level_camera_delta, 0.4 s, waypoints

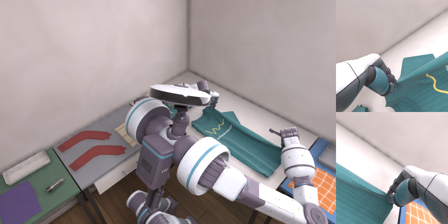R 687 1189 947, -1 100 -1, 74 1 67, 0, tips 22 48 154, 30 64 155, 6 61 155. L 292 1189 1385, -1 100 -1, -74 -1 -67, 0, tips 21 -43 154, 30 -62 155, 6 -63 155. Base. Camera 1292, -3 66 75, 100 5 0

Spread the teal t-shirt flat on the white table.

R483472483496500504501t503527489i499483492m500491495 L482472484496500504500t504468488i498519492m501509495 B500500500
